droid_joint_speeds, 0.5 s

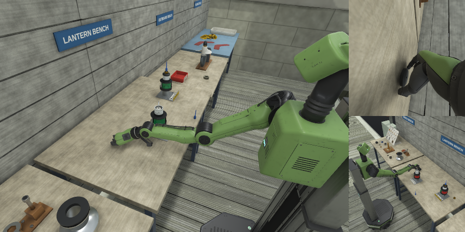R joints 49 -4 39 -28 -68, 805 -141 16, 61 -50 -61, 63 77 0, 45, tips 15 6 125, 15 87 126, 6 43 75, -10 40 66. Torso joints 692. Base. Camera 345 549 778, 17 -79 -59, -97 -25 5

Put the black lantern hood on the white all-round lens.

[0.01, 0.00, -0.05, 0.03, 0.00, 0.65, 0.000, 0.009, 0.000, 0.000, -0.014, 0.000, 0.000, 0.000, 0.000, 0.000, 0.000, 0.000, 0.000, 0.000, 0.000, 0.000]
